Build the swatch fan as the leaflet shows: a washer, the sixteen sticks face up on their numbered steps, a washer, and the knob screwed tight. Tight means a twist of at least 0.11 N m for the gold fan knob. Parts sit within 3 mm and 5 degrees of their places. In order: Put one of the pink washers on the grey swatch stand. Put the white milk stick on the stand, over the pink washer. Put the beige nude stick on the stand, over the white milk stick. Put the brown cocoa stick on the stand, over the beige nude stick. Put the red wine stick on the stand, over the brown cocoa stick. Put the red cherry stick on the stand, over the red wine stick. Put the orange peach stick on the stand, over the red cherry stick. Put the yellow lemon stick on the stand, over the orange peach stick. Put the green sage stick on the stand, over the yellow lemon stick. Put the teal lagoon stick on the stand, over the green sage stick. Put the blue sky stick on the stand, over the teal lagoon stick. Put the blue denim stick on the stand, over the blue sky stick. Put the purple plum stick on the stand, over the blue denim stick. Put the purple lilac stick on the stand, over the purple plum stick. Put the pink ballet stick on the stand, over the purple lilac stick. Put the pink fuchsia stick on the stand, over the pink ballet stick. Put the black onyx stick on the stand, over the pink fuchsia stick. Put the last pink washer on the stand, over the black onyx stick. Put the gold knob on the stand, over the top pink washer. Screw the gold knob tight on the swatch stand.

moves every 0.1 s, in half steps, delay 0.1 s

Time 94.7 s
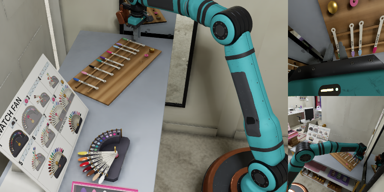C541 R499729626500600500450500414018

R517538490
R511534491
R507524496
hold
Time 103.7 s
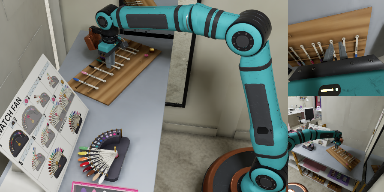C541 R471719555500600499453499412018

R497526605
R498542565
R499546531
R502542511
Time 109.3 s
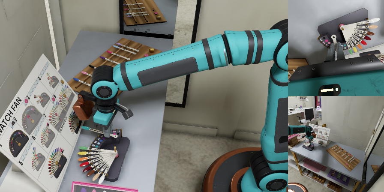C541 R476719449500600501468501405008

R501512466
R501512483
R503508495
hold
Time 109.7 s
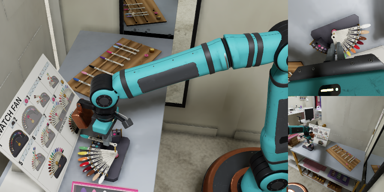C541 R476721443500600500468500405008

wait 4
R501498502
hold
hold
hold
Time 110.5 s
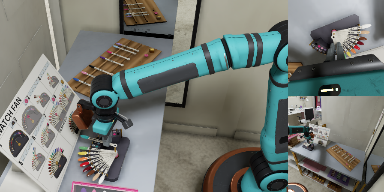C541 R476722443500600500468500405008

R503500501
R502502499
R502506499
R502510499
R503518501
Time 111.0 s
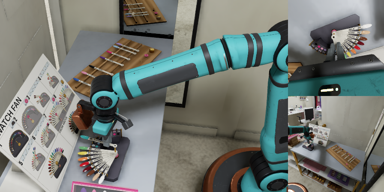C541 R476723443500600500468500405008

R503526501
R502534499
R502534499
R502526499
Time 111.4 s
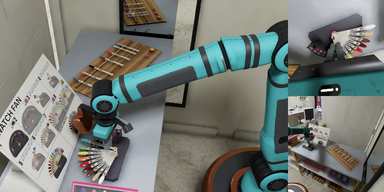C541 R476728443500600500468500405008

hold
hold
hold
R500498500500500500510
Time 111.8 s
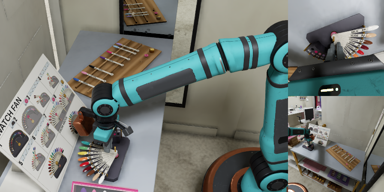C541 R476730443500600500468500405008

R500498500500500500507
hold
hold
R503490501
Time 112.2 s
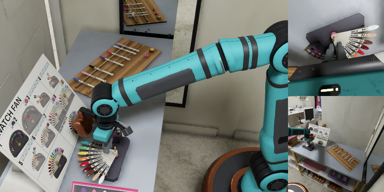C541 R476730443500600500468500405015

R502476499
R503456503
R503438509
R506438532500500500503
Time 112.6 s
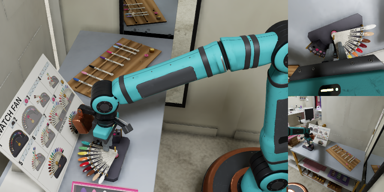C541 R476725444500600500468500405015

R506454563
R510474598
R511488627500502500500
R512494644
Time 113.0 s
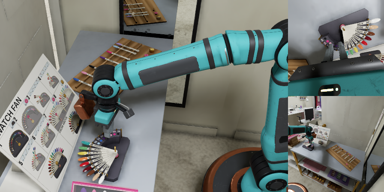C541 R477719455500600500468500405018

R512498650502504499500
R514498652502506499500
R514498652502506499500
R514498652502506499500
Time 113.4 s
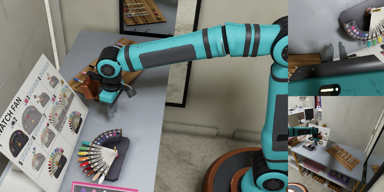C541 R478719480500600499466500406018

R513498651503506501500
R512498651503508501500
R512498652503508501500
R514498652502508499500
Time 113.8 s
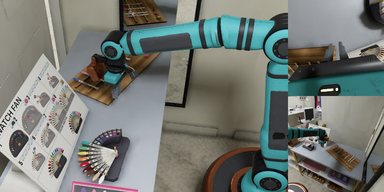C541 R480719505500600499462499407018

R513498651502508499500
R513498651
R512498650502506499500
R512496651502506499500
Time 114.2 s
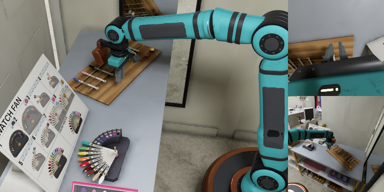C541 R482719531500600499458499409018

R512498651503508501500
R512498651503508501500
R514498651503508501500
R513498650502508499500
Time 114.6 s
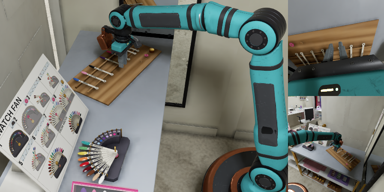C541 R484719560500600500454500411018

R513496651
R512498650500506500500
R512498651
R513500646503504501500
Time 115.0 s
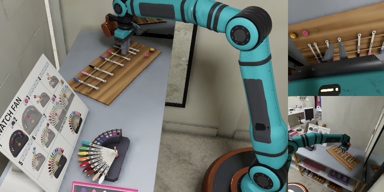C541 R486719582500600499451499413018

R513504637502504499500
R511518611
R508536574
R503546537
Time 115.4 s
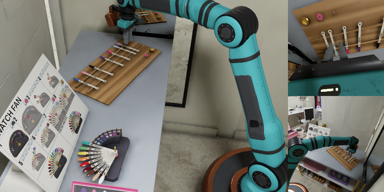C541 R488721605500600499449499414018

R503544512
R501532502
hold
hold
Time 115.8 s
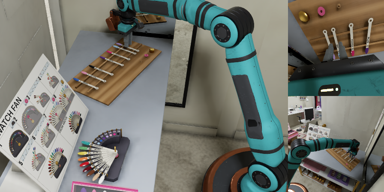C541 R488728608500600500449500414018

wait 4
R502496496
hold
hold
R502496499
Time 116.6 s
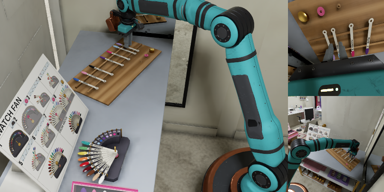C541 R488728607500600500449500414018

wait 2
R507504496
R512514493
R517530490
R517538490
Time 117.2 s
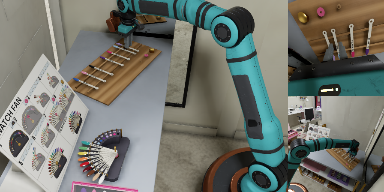C541 R489729607500600500449500414018

R512536493
R507526496
hold
R502502499501500502482
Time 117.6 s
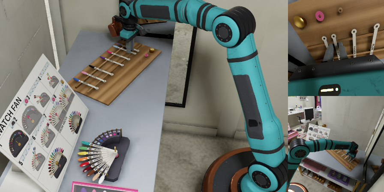C541 R491736606500600500449500414018

hold
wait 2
R502496499
R502484499
R502464496
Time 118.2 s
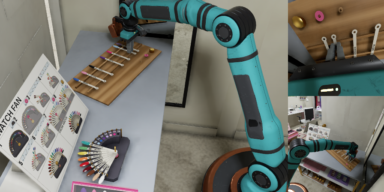C541 R491736606500600500449500414008

R502432487
R500408472
R496410438
R493428402
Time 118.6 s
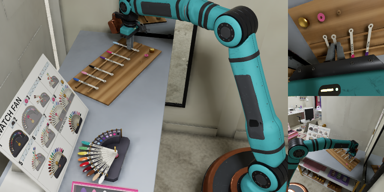C541 R490728604500600500449500414008

R490460369
R489480351
R488492342
R487496340
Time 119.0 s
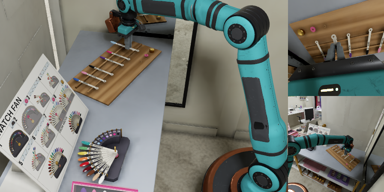C541 R488719582500600501449500414008

R489496339497498499500
R489498339
R486498339
R487498339
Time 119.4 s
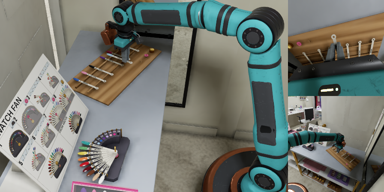C541 R486719559500600500450500413008

R487496339
R488496339
R488496339
R488498339
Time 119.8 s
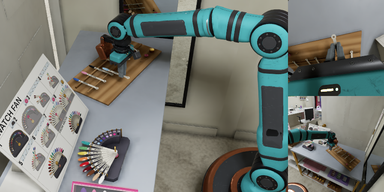C541 R484719532500600500450500413008

R488498339
R488498339500498500500
R486496340
R486496340
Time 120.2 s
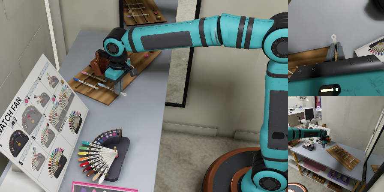C541 R482719505500600501450501413008

R487498339498500501500
R487498339
R486498338
R486498342
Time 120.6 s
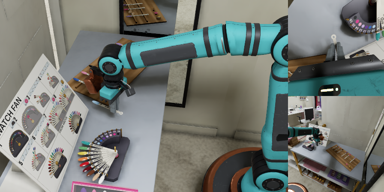C541 R479719478500600501451501413008

R489498355
R492500376
R493504407
R494508437
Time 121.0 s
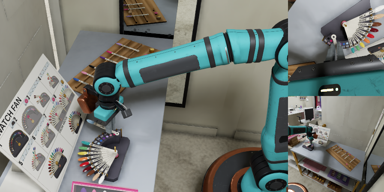C541 R477719453500600501451501413008

R495512464
R499512482
hold
hold
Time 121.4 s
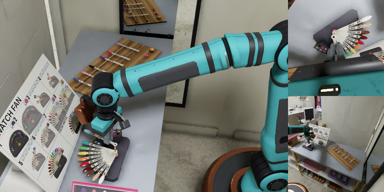C541 R476721444500600500451500413008

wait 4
R501500502
hold
hold
hold
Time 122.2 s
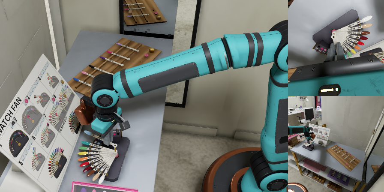C541 R476722445500600500451500413008

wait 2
R502500499
R502504499
R502510499
R502518499
R503524501
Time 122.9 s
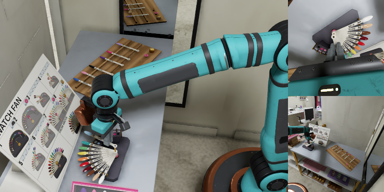C541 R476723444500600500451500413008

R503530501
R501532502
R501528502
hold
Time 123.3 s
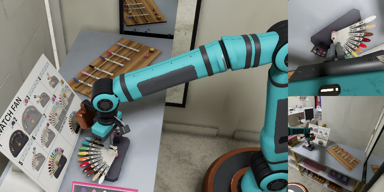C541 R476728445500600500451500413008

hold
hold
R502498499500500500510
R502498499500500500507
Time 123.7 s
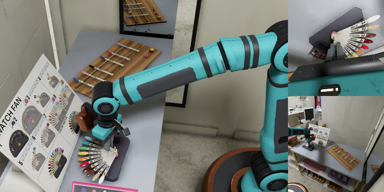C541 R476730445500600500451500413008

R502496499
R502484499
R501468502
R501448506
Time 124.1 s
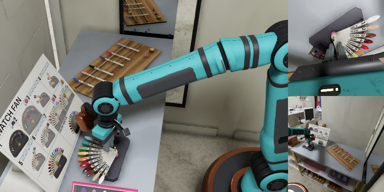C541 R476729445500600500451500413015

R499438519
R494448547500500500503
R490466579
R483484613
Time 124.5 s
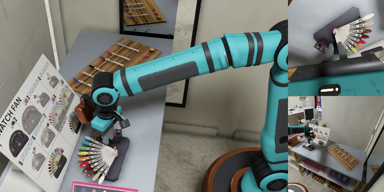C541 R476720447500600500451500413018

R479492634
R476496645
R475498647
R471498647500502500500
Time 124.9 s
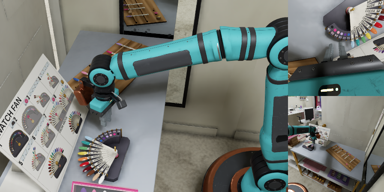C541 R472719468500600500451500413018

R468498647
R463498645
R460498643
R455498642
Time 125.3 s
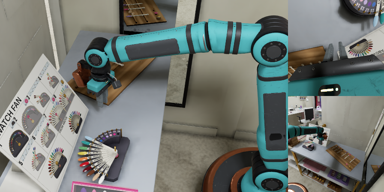C541 R467719493500600499450499413018

R448498638
R443498637503502501500
R441498634
R443502625
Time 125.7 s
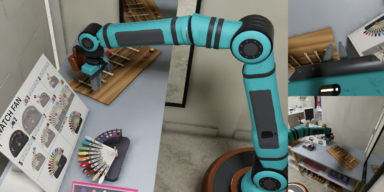C541 R458719516500600499450499414018

R448510612
R463528580
R479542547
R492546518
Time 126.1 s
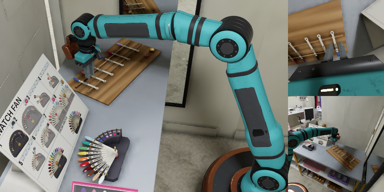C541 R448722537500600499449500414018

R499538505
R500522500
hold
hold
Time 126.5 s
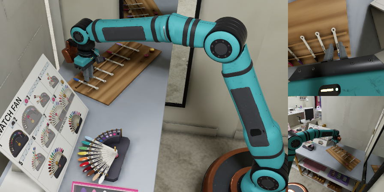C541 R448728539500600500449500414018

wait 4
R502496496
hold
hold
hold
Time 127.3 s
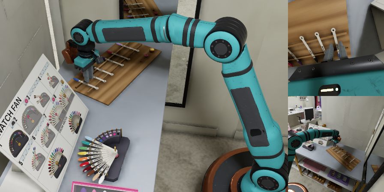C541 R448728539500600500449500414018

R507506496
R512516493
R517530490
R514536489
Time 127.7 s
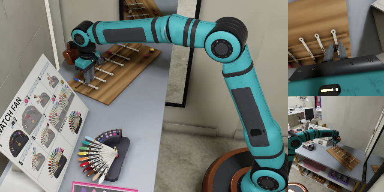C541 R449730538500600500449500414018

R511534491
R507524496
R503512498
R502502499500500500482
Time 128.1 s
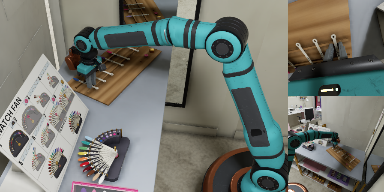C541 R450736537500600500449500414018

hold
R502500499
hold
R502496499
R502484499
R502464496
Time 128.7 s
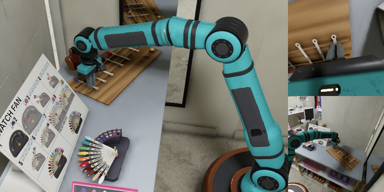C541 R450736537500600500449500414008

R507430489
R514408473
R530410441501502502500
R546432408500504500500
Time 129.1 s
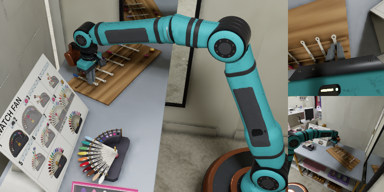C541 R451725535500600500449500414008

R558460377500508500500
R562480362500510500500
R562494353500510500500
R562498349500510500500
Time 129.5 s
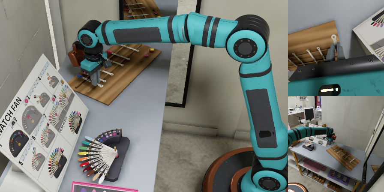C541 R459719518500600501446500416008

R557498347497510499500
R552496346497510499500
R544496344497510500500
R539496340500510500500
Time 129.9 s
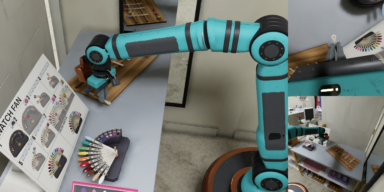C541 R469719493500600501441500419008

R532498339500510500500
R526498341500508500500
R520498356497506500500
R518500374497504500500
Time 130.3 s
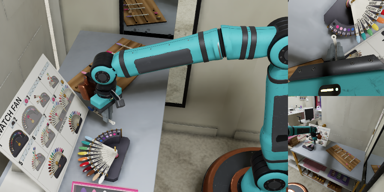C541 R475719463500600501436501423008

R514504405
R510508434
R505512462
R503512482
